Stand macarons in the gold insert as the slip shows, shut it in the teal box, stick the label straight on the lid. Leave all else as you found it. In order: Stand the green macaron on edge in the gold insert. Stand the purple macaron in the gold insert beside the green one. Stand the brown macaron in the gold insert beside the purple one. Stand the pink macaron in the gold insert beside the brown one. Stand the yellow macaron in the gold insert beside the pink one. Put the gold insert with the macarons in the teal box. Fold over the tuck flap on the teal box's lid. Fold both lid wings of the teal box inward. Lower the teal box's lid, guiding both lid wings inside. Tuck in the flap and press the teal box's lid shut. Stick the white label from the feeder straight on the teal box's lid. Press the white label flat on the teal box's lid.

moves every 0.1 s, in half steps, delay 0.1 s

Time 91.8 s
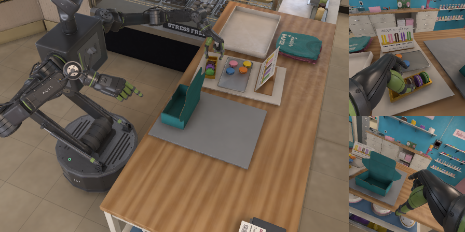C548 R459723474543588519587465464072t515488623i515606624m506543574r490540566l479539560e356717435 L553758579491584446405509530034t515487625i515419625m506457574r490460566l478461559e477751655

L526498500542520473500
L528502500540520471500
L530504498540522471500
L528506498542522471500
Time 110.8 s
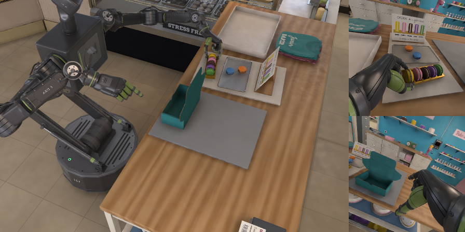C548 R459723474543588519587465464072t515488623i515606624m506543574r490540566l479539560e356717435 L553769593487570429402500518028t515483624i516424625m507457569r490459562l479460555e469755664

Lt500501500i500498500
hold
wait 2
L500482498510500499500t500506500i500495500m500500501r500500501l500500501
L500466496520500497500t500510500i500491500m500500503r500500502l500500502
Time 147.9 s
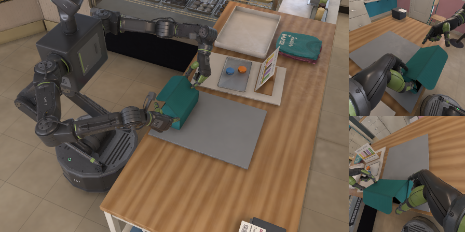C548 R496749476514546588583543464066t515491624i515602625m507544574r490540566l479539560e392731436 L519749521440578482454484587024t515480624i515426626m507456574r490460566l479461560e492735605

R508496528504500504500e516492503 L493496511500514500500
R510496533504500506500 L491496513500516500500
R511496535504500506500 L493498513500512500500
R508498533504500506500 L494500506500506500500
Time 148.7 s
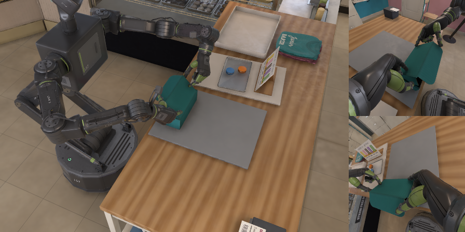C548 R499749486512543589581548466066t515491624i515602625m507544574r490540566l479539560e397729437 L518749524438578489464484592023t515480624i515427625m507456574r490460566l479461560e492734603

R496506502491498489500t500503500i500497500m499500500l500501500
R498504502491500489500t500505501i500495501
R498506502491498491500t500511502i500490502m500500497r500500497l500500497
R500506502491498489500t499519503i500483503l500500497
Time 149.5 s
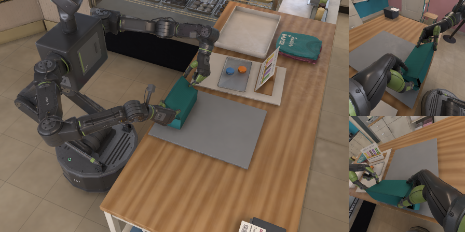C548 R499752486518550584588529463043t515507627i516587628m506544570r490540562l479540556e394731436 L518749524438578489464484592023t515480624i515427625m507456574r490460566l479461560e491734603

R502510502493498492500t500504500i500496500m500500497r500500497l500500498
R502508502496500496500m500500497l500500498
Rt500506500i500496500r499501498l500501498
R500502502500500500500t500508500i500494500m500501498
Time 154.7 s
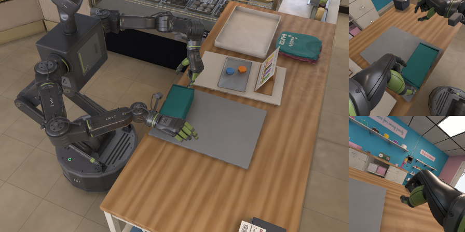C548 R520747443571568481556430455014t515526625i515567626m506544574r490540566l479539560e400736438 L513745522454589496446476580048t515496624i515411626m507456574r490460566l479461560e492727606

R523520478481510493500
R511510487488508495500 L498496502
R506504496494504498500 L498496502500500500500
hold
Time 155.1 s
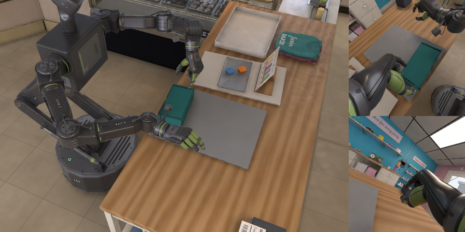C548 R527754435572559463547420463014t515526625i515567626m506544574r490540566l479539560e406742442 L513744521458591499443474578048t515496624i515411626m507456574r490460566l479461560e492726604

hold
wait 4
R500496504
hold
R498496502
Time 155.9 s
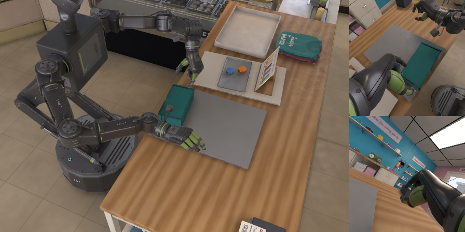C548 R527754435571559463547420463014t515526625i515567626m506544574r490540566l479539560e406742442 L513744521458591499443474578048t515496624i515411626m507456574r490460566l479461560e492725604

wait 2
B502495501
B506487502
B512476503
B517466504
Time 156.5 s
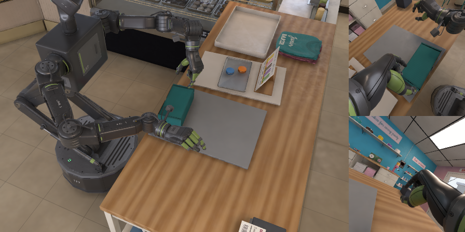C548 R528753434572559462547420464014t515526625i515567626m506544574r490540566l479539560e407742440 L513744520458591499442474578048t515496624i515411626m507456574r490460566l479461560e492726602

B521458505
B524452506
B527446507
B529442508
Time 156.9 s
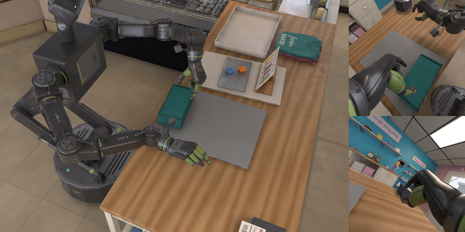C548 R530754419572559463548420464014t515526625i515567626m506544574r490540566l479539560e410742421 L515745504458591498442474577048t515496624i515411626m507456574r490460566l479461560e492726584

B529441508
B529441507
B529442507
L498498502 B527446507
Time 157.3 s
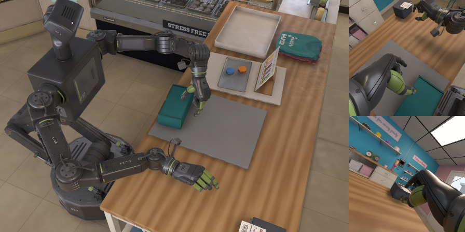C548 R536754391573559465549420465014t515526625i515567626m506544574r490540566l479539560e415742393 L518744476458591497440474575048t515496624i515411626m507456574r490460566l479461560e494726559

B524452506
B520459505
B516467505
B511477504
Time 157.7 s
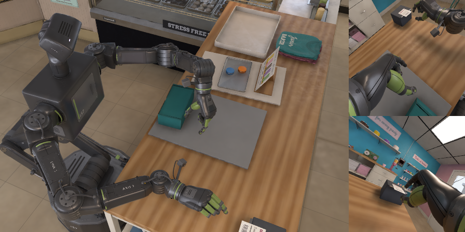C548 R541754370574559467549420466014t515526625i515567626m506544574r490540566l479539560e420742370 L522745455458591497438474574048t515496624i515411626m507456574r490460566l479461560e496726537

B507487502
hold
hold
hold
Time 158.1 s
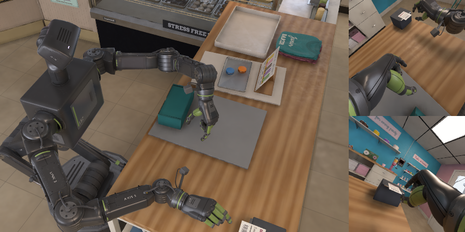C548 R543754363574559467549420466014t515526625i515567626m506544574r490540566l479539560e422742363 L523744448458591496438474574048t515496624i515411626m507456574r490460566l479461560e496726531

hold
hold
hold
hold
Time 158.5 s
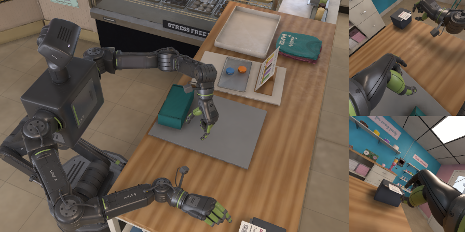C548 R543754364574559467549420466014t515526625i515567626m506544574r490540566l479539560e422742363 L523744449458591496438474574048t515496624i515411626m507456574r490460566l479461560e496726530

hold
R514508497
R528520492500498500500 L498498502
R537526491500496500500
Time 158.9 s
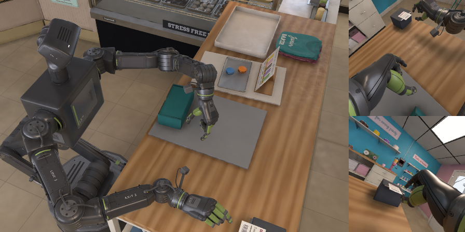C548 R543754364574559467549420466014t515526625i515567626m506544574r490540566l479539560e423742364 L523744449458591496438474574048t515496624i515411626m507456574r490460566l479461560e496726530

R539524489498496500500
R533514490
R527506490
R524502492
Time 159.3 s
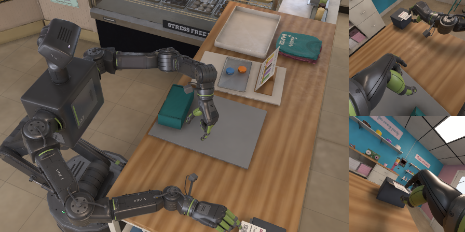C548 R552760361574559469550420468014t515526625i515567626m506544574r490540566l479539560e429745368 L523745449458591496438474574048t515496624i515411626m507456574r490460566l479461560e496726530

R520500495
R510498495
hold
hold
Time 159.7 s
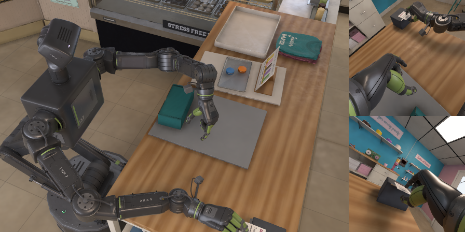C548 R557761359574559469550420468014t515526625i515567626m506544574r490540566l479539560e432746372 L523745449458591496438474574048t515496624i515411626m507456574r490460566l479461560e496726530

R498496502t500506500i500494500
hold
Rt500505500i501493500
Rt500505500i501493500
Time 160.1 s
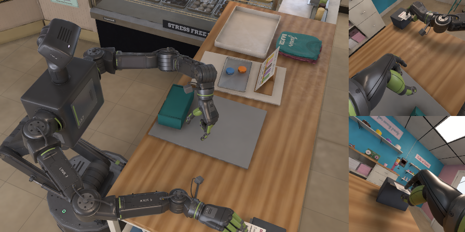C548 R557761359574559469550420468007t515531625i515562626m506544574r490540566l479539560e432746372 L523744449458591496438474574048t515496624i515411626m507456574r490460566l479461560e496726530

Rt500505500i501494500
Rt500505500i501493500
Rt500505499i501494499
Rt500506499i500497499
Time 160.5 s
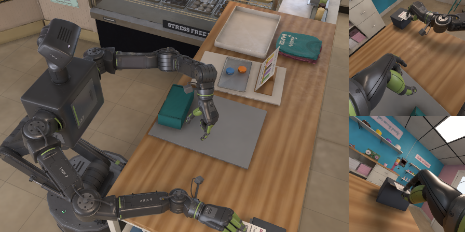C548 R557761359574559469550420468000t515536625i516555627m506544574r490540566l479539560e432746372 L523744449458591496438474574048t515496624i515411626m507456574r490460566l479461560e496726530

hold
Rt500502500i500497499
Rt501503499i502491498m500500499r500500499l500500499
Rt501507497i502487496m500500497r500500497l500500497
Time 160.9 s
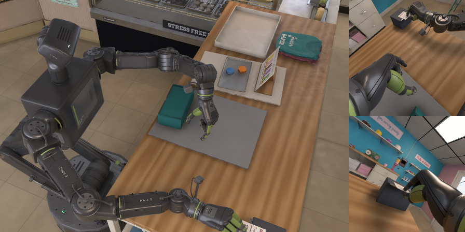C548 R557760359574559469550420468000t515538625i516556626m506544574r490540566l479539560e432746372 L523744449458591496438474574048t515496624i515411626m507456574r490460566l479461560e496726530

Rt501508497l501500497
Rm500500497r500500497
Ri502490496m500500497r500500497l501501498
Rm500500497l500500498
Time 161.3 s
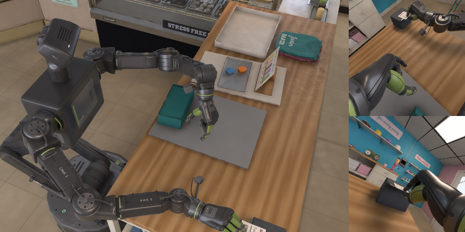C548 R557760359575559468550419468000t515539624i516554626m506544571r490540563l479539557e432746372 L523744449458591496438474574048t515496624i515411626m507456574r490460566l479461560e496726530

Rm500500497r500500497l500500498
R498498502t500506498m500500497r500500497l500500498
R500484502m500500497l500501498e504486500 L502498502
R500464502m500500497r499501497l500501498e506474498 L506498504
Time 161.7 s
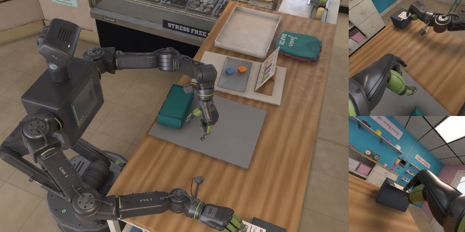C548 R557760359574559468550420468000t515540624i517554626m506544567r491540559l479540554e433746372 L523745449458591496438474574048t515496624i515411626m507456574r490460566l479461560e496726530

R496442502502500502500 L510498505
R491426509504500506500m500501498l500501498 L513496507
R482416525505500510500 L515496507
R477418548505498508500m500501498r500502499e491444489 L519498509
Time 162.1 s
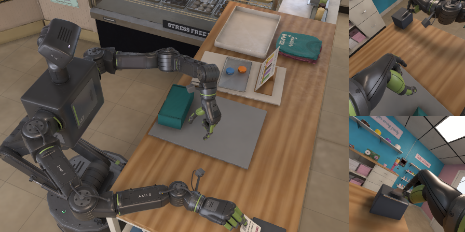C548 R556748360573562470552422466000t515540623i517551625m506544564r490541557l478541551e432739370 L526744449458591496438474574048t515496624i515411626m507456574r490460566l479461560e496725530

R473446574e491466493 L523500508500498500500
R469478596500498498500e498492498 L525500508
R469498606498496496500e504508504 L527500508
R469498606498496494500e509510507 L527498508
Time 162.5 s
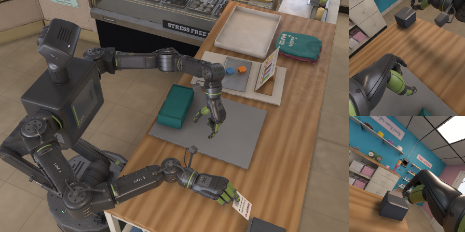C548 R550739377572563471554423467000t515540623i517551625m506545562r490543556l478542551e430731368 L531745451458590496437474573048t515496624i515411626m507456574r490460566l479461560e496724528

R467498607498498494500e515512513 L525498508
R468500609498498494500e521510519 L521498509
R469498606498498494500e528506524 L517498507500498498500
R469502606498498494500 L515498507
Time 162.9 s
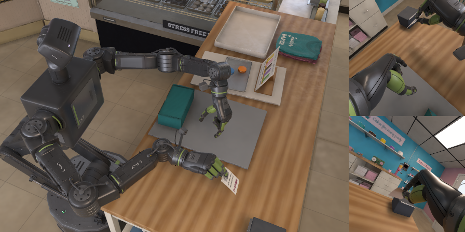C548 R543739400576559472551420469000t515540623i517551625m506545562r490543556l478542551e433733370 L537744452458591496437474573048t515496624i515411626m507456574r490460566l479461560e496722525

R471504596497498492500 L513498507
R472508586497498490500 L510496503
R473516576495498488500e526520532 L506498502
R477518570493498484500e524520532
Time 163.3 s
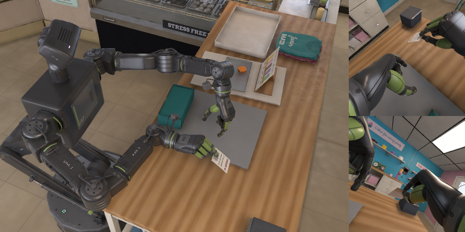C548 R537740419580554472546416471000t515540623i517551625m506545562r490543556l478542551e440737377 L540745453458591496436474573048t515496624i515411626m507456574r490460566l479461560e495722523

R477522568493498484500e524522534 L500498502
R477524566493498484500t502506498
R482518553495500486500
R487512537497500490500
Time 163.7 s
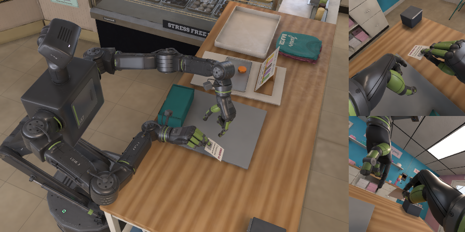C548 R532745434586542471537410476000t515540623i517551625m506545562r490543556l478542551e445742384 L540745453458591496436474573048t515496624i515411626m507456574r490460566l479461560e495721523

R491506521
R495502510498500498500
hold
hold
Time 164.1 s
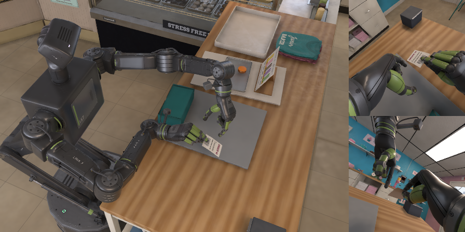C548 R531746438587539470533408478000t516540623i517551625m506545562r490543556l478542551e447744388 L540745453458591496436474573048t515496624i515411626m507456574r490460566l479461560e495721523

hold
hold
hold
R498498498
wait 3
B498502500
B493508500
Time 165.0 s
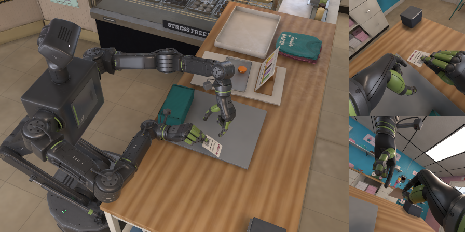C548 R531746438587539470534409478000t516540623i517551625m506545562r490543556l478542551e447745388 L540745453458591496436474573048t515496624i515411626m507456574r490460566l479461560e495721523

B485517500
B476526500
R495494510 B469533500
B463539500
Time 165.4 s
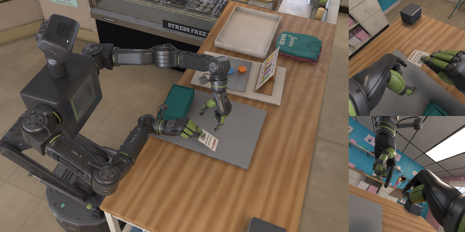C548 R526747447587539470534409477000t516540623i517551625m506545562r490543556l478542551e444744396 L536745463458591496436474573048t515496624i515411626m507456574r490460566l479461560e492721532

B459544500
B457547500
B456548500
B457547500
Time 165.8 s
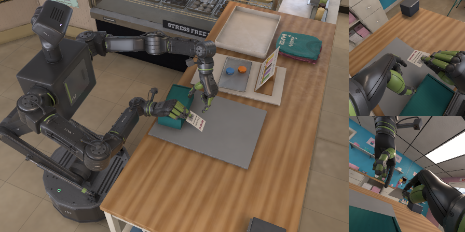C548 R517747469587539470534409478000t516540623i517551625m506545562r490543556l478542551e433745419 L526745484458591496436474573048t515496624i515411626m507456574r490460566l479461560e481721555

B459545500
B462541500
B467536500
B473529500
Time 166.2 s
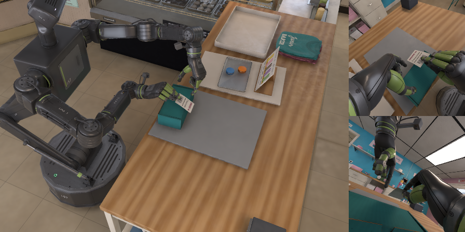C548 R505746496587539470534408478000t516540623i517551625m506545562r490543556l478542551e423745444 L515744512458591495436474573048t515496624i515411626m507456574r490460566l479461560e471721579

B480521500
B488512500
hold
hold
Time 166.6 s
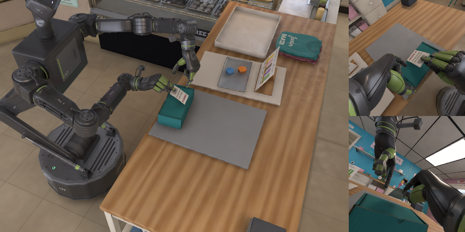C548 R501746506587539470533408478000t516540623i517551625m506545562r490543556l478542551e417745456 L510744522458591495436475573048t515496624i515411626m507456574r490460566l479461560e465721590

hold
hold
hold
hold
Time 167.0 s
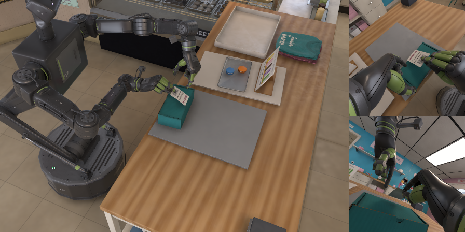C548 R501747505587539470534409478000t516540623i517551625m506545562r490543556l478542551e417745456 L511745521458591496436474573048t515496624i515411626m507456574r490460566l479461560e465721591

hold
hold
R496510500
R492522503502500498500 L496500498
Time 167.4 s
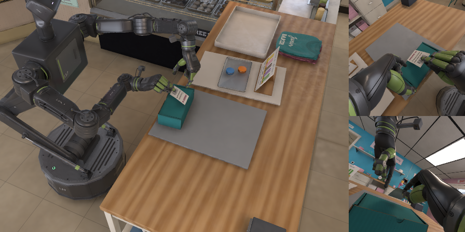C548 R501747505587539470534408478000t516540623i517551625m506545562r490543556l478542551e417745456 L510745521458591496436474573048t515496624i515411626m507456574r490460566l479461560e465721591

R490526503504500498500 L491508483
R490524501 L483520465
R490524501502500500500 L476530448
R492522501502500500500 L476534444
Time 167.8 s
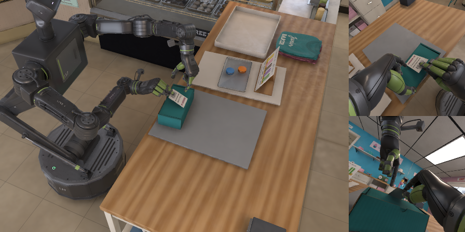C548 R499753506587539471533409476000t516540623i517551625m506545562r490543556l478542551e416748456 L508748516458591496436474573048t515496624i515411626m507456574r490460566l479461560e465723589

L481532459500498500500
R498502502 L491526481
R498498502 L496522496
L498518500
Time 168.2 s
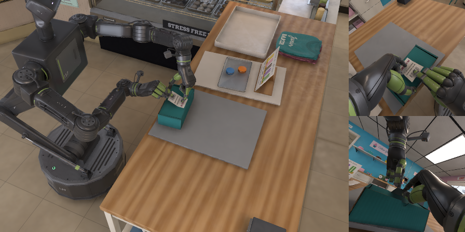C548 R499755506587539471533409475000t516540623i517551625m506545562r490543556l478542551e416751457 L505754509458591496436474572048t515496624i515411626m507456574r490460566l479461560e465727585

L498514502
Ri501493498
Li499497500
hold
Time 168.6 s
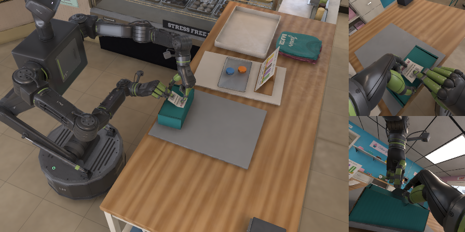C548 R498755506587539471533409475000t516540623i517551625m506545562r490543556l478542551e416751457 L505755508459591494436476573046t515496624i516413626m507456574r490460566l479461560e465728585

Li499496500
Li499495499
hold
Li498494499
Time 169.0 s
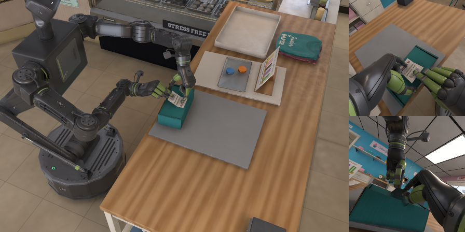C548 R498755506587539471533409475000t516540624i517551625m506545562r490543556l478542551e416751457 L505755508459591494436476573046t515496624i516413625m507456574r490460566l479461560e465728585

R500498500
Li498494500
Li498493500
hold
hold
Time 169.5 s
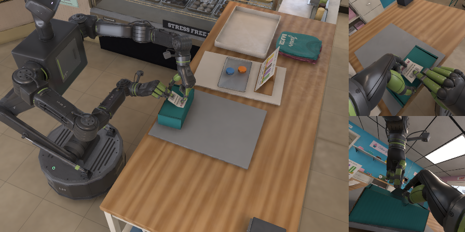C548 R498755506587539471533409475000t516540624i517551625m506545562r490543556l478542551e416751457 L505755508459591494436476573047t515496624i515413626m507456574r490460566l479461560e465728585

Li498492499
hold
hold
R500498500t501503499i500497499 Li498492499
R500496500t500501500i500499500 Li498491499
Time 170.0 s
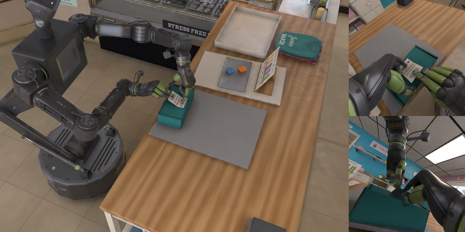C548 R498755506587539471533409475000t516540624i517551625m506545562r490543556l478542551e416751457 L505755508459591494436476573047t515496624i515412626m507456574r490460566l479461560e465728585

R498494500t500498500i500502500
Rt500496500i500504500e502492500
R498496500t500491500i498513500m500499503r500499502l500499501 Li498491499
Rt500491500i498514500m500499506r500497503l501497503 Li498490499
